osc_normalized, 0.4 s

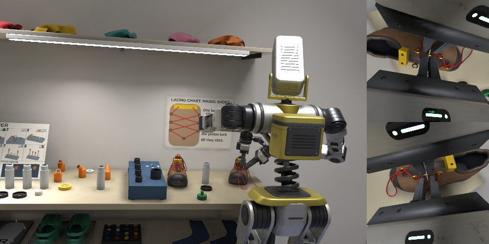R 482 -29 90, 38 60 -70, 91 -37 17, 13. L 493 -1 103, 12 3 -99, -93 35 -10, 4. Base. Camera -1270 656 554, 98 -17 -13, -17 -98 6

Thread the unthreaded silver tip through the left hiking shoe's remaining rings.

[0.003, 0.002, 0.090, 0.000, 0.000, 0.000, 0.76, 0.032, 0.126, 0.079, 0.013, -0.113, -0.032, 0.99, 0.000, 0.000, 0.000]
